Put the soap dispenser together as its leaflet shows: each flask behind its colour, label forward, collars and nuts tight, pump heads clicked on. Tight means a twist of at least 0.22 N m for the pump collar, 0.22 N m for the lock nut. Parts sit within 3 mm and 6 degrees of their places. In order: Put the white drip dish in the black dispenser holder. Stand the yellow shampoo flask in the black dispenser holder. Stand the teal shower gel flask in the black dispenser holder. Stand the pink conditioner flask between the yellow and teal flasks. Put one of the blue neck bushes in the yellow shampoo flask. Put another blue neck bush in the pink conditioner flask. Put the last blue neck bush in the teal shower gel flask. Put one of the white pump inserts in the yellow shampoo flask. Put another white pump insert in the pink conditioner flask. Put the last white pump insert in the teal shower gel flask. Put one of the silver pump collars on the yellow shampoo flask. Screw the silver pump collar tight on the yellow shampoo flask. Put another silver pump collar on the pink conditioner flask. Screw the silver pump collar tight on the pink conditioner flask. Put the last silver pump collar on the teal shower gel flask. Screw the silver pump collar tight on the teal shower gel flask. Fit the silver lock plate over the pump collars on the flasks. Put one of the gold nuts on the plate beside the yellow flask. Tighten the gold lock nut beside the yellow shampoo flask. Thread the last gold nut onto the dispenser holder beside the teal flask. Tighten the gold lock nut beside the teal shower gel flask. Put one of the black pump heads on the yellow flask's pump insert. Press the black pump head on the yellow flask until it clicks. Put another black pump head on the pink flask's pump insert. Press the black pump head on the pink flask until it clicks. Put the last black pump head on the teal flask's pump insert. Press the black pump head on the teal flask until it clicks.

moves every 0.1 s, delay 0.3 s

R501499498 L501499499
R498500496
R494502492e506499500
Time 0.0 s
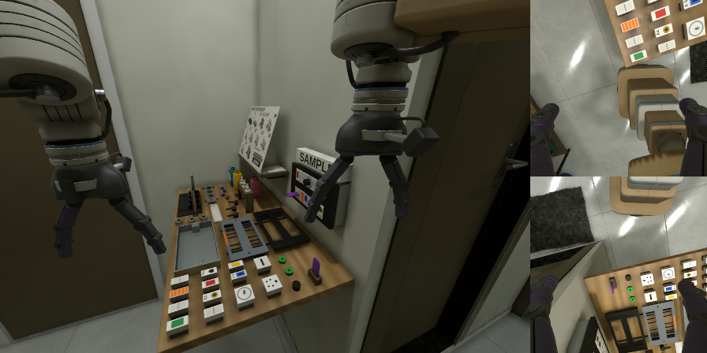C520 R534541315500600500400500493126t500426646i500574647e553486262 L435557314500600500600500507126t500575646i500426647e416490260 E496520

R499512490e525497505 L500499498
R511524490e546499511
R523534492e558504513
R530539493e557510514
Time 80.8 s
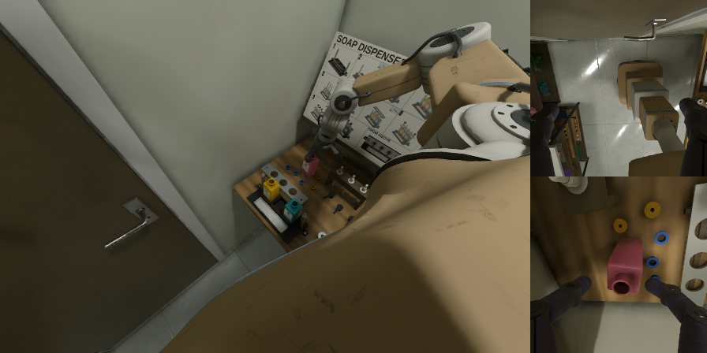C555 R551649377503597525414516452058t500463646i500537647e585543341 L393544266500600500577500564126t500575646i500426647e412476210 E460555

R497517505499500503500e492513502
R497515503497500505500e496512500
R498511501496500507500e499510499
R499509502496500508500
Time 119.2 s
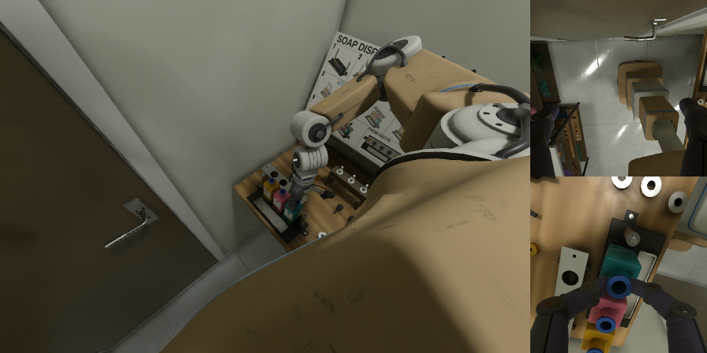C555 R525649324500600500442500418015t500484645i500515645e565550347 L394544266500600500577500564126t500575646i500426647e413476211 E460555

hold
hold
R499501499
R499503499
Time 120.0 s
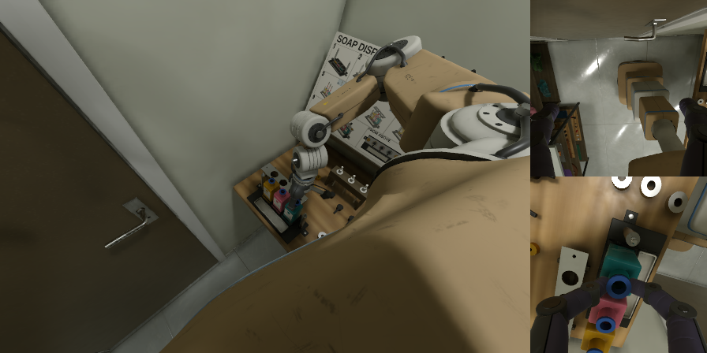C555 R525649324500600500442500418014t500484645i500515644e565550347 L394544266500600500577500564126t500575646i500426647e413476211 E460555

hold
hold
Ri500489496
hold
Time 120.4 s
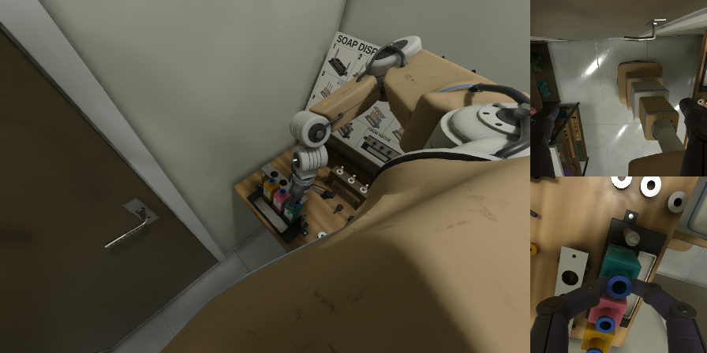C555 R525649324500600500442500418015t500485645i500516645e565550347 L394544266500600500577500564126t500575646i500426647e412476211 E460555

hold
R501500498
R501501498
R500501499
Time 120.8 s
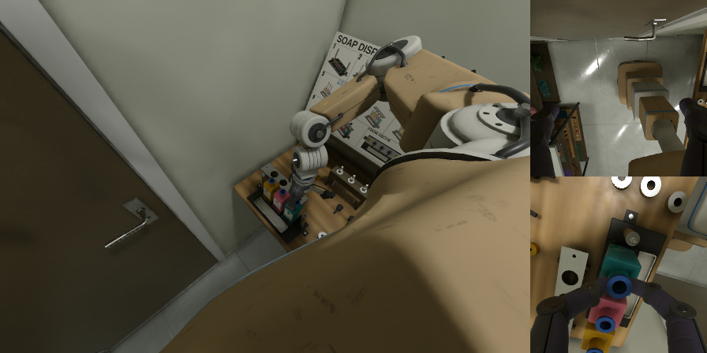C555 R525649324500600500442500418015t500485645i500516645e565550347 L394544266500600500577500564126t500575646i500426647e412476211 E460555

R500501499
R501501499
hold
R500499499
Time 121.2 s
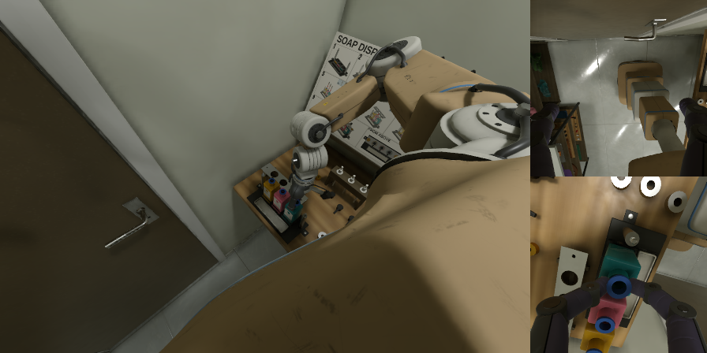C555 R525649324500600500442500418014t500484645i500515645e565550347 L394544266500600500577500564126t500575646i500426647e413476211 E460555

hold
R500499499
R501498500
R501499499
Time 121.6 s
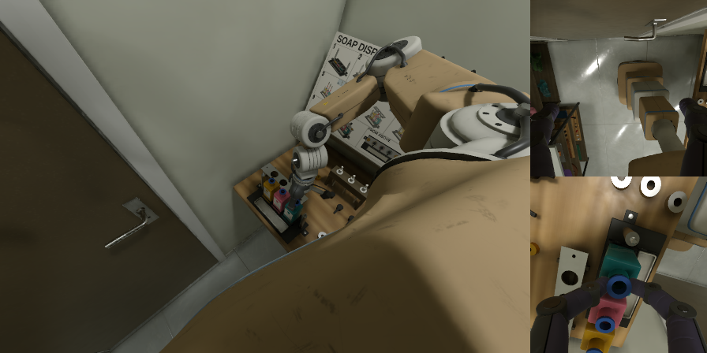C555 R525649324500600500442500418014t500485645i500515645e565550347 L394544266500600500577500564126t500575646i500426647e413476211 E460555

hold
R500501498
hold
hold
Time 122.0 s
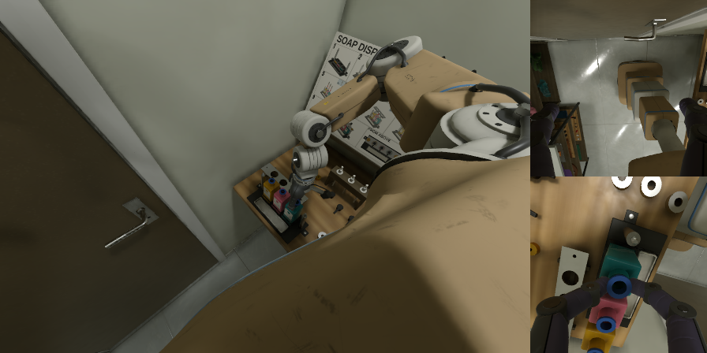C555 R525649325500600500442500418015t500485645i500515645e565550347 L394544266500600500577500564126t500575646i500426647e412476211 E460555

R501500500
R502499499
R502499498
R501499497
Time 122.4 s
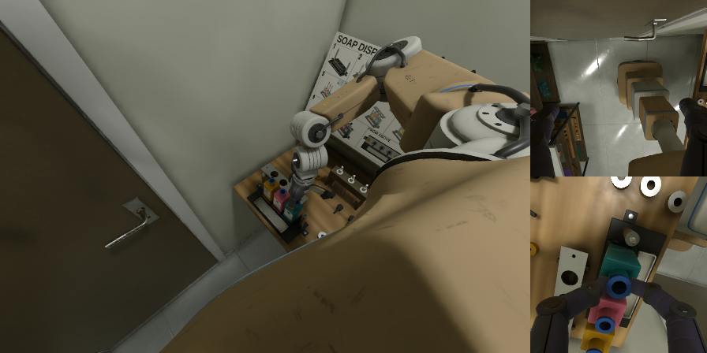C555 R525649325500600500442500418014t500485645i500515645e565550347 L394544266500600500577500564126t500575646i500426647e413476211 E460555

R500498497
R499499497
hold
R499500498
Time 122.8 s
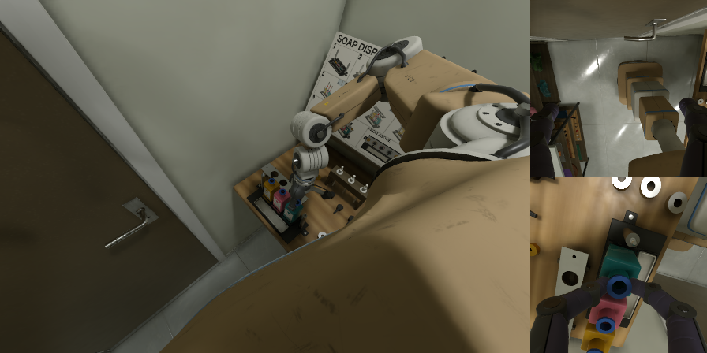C555 R526649324500600500442500418015t500485645i500515645e565550347 L394544266500600500577500564126t500575646i500426647e413476211 E460555

R499501498
hold
R500501499
hold
